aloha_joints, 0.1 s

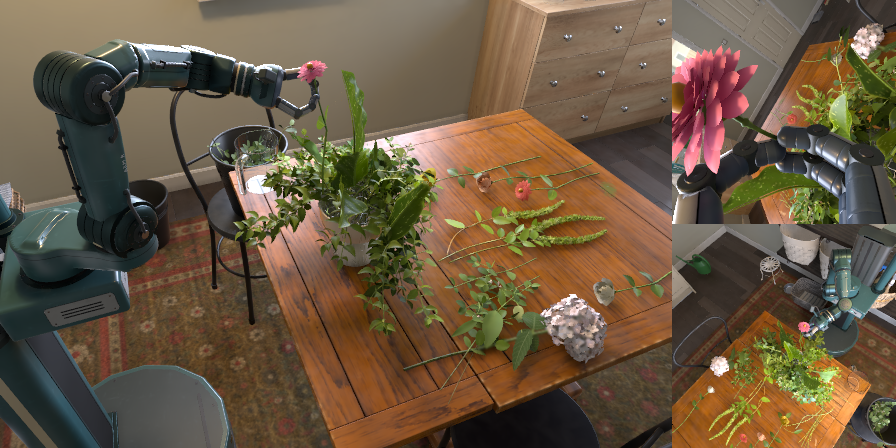R joints 28 -67 -4 116 94 -56 66, 578 14 428, 90 -33 -27, -42 -54 -73, 0, tips 0 -6 109, 10 3 110, -10 0 108. Torso joints 646. Camera 300 -785 858, 27 70 -66, 93 -36 0
[0.481, -1.165, -0.061, 2.023, 1.647, -0.979, 1.151, 0.00, 0.000, -0.006, 0.109, 0.010, 0.003, 0.110, -0.010, 0.000, 0.108, 0.646]

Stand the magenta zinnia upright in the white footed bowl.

[0.500, -1.149, -0.037, 2.025, 1.615, -0.944, 1.181, 0.00, 0.000, -0.002, 0.106, 0.010, -0.002, 0.107, -0.010, -0.002, 0.107, 0.646]
